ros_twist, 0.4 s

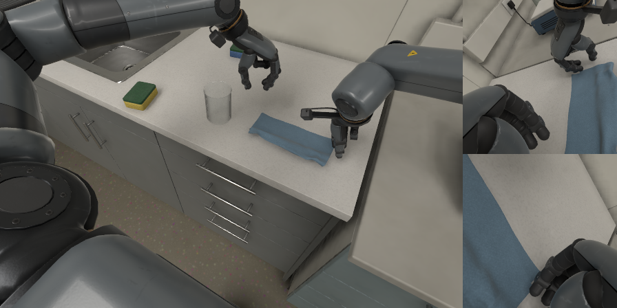R 586 -3 23, -13 -29 -95, 96 21 -20, 22, tips 17 27 124, 25 66 125, 6 66 125, -13 40 67. L 589 237 126, 0 2 -100, -60 80 1, 28, tips 17 -24 123, 26 -69 125, 6 -69 124, -13 -40 66. Camera 116 38 489, 53 31 -79, 50 -87 0

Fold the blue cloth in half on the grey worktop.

right_twist: {linear: {x: 0.012, y: -0.002, z: -0.004}, angular: {x: 0.00, y: 0.00, z: 0.00}}
right_gripper: {position: 0.022}
right_thumb: {thumb_x: 0.000, thumb_y: 0.000, thumb_z: 0.000}
right_index: {index_x: 0.000, index_y: 0.000, index_z: 0.000}
right_middle: {middle_x: 0.000, middle_y: 0.000, middle_z: 0.000}
right_ring: {ring_x: 0.000, ring_y: 0.000, ring_z: 0.000}
left_twist: {linear: {x: 0.000, y: 0.000, z: 0.000}, angular: {x: 0.00, y: 0.00, z: 0.00}}
left_gripper: {position: 0.028}
left_thumb: {thumb_x: 0.000, thumb_y: 0.000, thumb_z: 0.000}
left_index: {index_x: 0.000, index_y: 0.000, index_z: 0.000}
left_middle: {middle_x: 0.000, middle_y: 0.000, middle_z: 0.000}
left_ring: {ring_x: 0.000, ring_y: 0.000, ring_z: 0.000}
